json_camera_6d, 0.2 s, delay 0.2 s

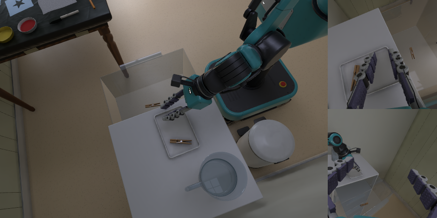R 40 -412 531, -42 88 -23, -91 -42 8, 116. L 12 7 663, -58 39 72, -16 -92 37, 29. Camera 1568, -9 -36 -93
{"right": {"position": [0.040, -0.412, 0.531], "rotation": [0.022, -0.239, -0.971, -0.905, -0.417, 0.083], "gripper": 0.116}, "left": {"position": [0.012, 0.007, 0.663], "rotation": [-0.799, -0.102, -0.592, -0.156, -0.917, 0.368], "gripper": 0.029}}

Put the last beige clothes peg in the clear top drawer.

{"right": {"position": [0.040, -0.411, 0.530], "rotation": [0.022, -0.239, -0.971, -0.905, -0.418, 0.082], "gripper": 0.116}, "left": {"position": [0.071, 0.078, 0.641], "rotation": [-0.716, -0.142, -0.683, -0.169, -0.915, 0.367], "gripper": 0.029}}
